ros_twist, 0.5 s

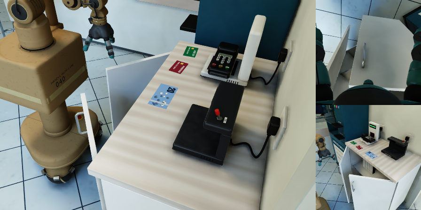R 363 58 888, 1 0 -100, 89 46 1, 133, tips 0 -80 120, 70 40 120, -70 40 120. Camera 1008 -910 1545, -26 70 -66, 93 38 3

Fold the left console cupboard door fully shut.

twist: {linear: {x: 0.099, y: -0.057, z: -0.075}, angular: {x: 0.00, y: -0.07, z: -0.24}}
gripper: {position: 0.133}
thumb: {thumb_x: 0.000, thumb_y: 0.000, thumb_z: 0.000}
index: {index_x: 0.000, index_y: 0.000, index_z: 0.000}
middle: {middle_x: 0.000, middle_y: 0.000, middle_z: 0.000}
